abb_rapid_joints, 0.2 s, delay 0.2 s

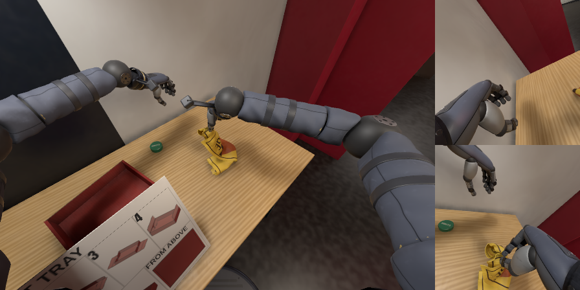R joints 79 21 -83 97 43 -74 78, 595 25 1013, 7 17 -98, 99 7 8, 0, tips 15 33 124, 17 48 124, 6 46 63, -10 43 55, -22 42 50. L joints 86 42 -89 74 82 -36 7, 728 199 1043, 23 -12 -97, -85 46 -26, 40, tips 15 -19 124, 21 -74 125, 4 -75 125, -12 -75 121, -27 -77 109. Torso joints 731. Base. Head 0 49. Camera 128 0 1440, 66 0 -75, 0 -100 0
T_ROB_R: MoveAbsJ [79.1,20.8,-82.9,96.7,42.8,-73.6,78.1], vmax, fine, tool0;
T_ROB_R: g_MoveTo 0.0;
T_ROB_R: Set_thumb [15.2,32.8,124.1];
T_ROB_R: Set_index [17.2,47.8,124.4];
T_ROB_R: Set_middle [6.3,45.6,62.9];
T_ROB_R: Set_ring [-10.5,43.2,55.3];
T_ROB_R: Set_little [-21.9,41.7,50.5];
T_ROB_L: MoveAbsJ [86.4,41.9,-88.9,74.0,82.5,-36.2,6.5], vmax, fine, tool0;
T_ROB_L: g_MoveTo 40.4;
T_ROB_L: Set_thumb [15.2,-19.1,124.4];
T_ROB_L: Set_index [20.9,-74.3,125.2];
T_ROB_L: Set_middle [3.9,-74.7,124.9];
T_ROB_L: Set_ring [-12.5,-74.7,121.4];
T_ROB_L: Set_little [-27.3,-77.0,109.2];
Set_torso [731.2];
Set_base [0.0,0.0,0.0];
Set_head [-0.1,48.8];

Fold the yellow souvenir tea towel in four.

T_ROB_R: MoveAbsJ [83.6,27.8,-80.9,103.5,49.5,-74.6,68.8], vmax, fine, tool0;
T_ROB_R: Set_thumb [16.4,49.4,118.3];
T_ROB_R: Set_index [20.4,30.8,116.2];
T_ROB_R: Set_middle [6.3,45.6,63.0];
T_ROB_R: Set_ring [-9.8,43.6,55.0];
T_ROB_R: Set_little [-21.1,40.9,51.2];
T_ROB_L: MoveAbsJ [86.4,41.9,-89.0,74.0,82.4,-36.1,6.6], vmax, fine, tool0;
T_ROB_L: g_MoveTo 40.7;
T_ROB_L: Set_thumb [15.2,-19.2,124.4];
T_ROB_L: Set_index [21.4,-74.3,125.6];
T_ROB_L: Set_middle [3.9,-75.0,125.0];
T_ROB_L: Set_ring [-12.6,-74.2,121.3];
Set_head [-0.1,49.0];
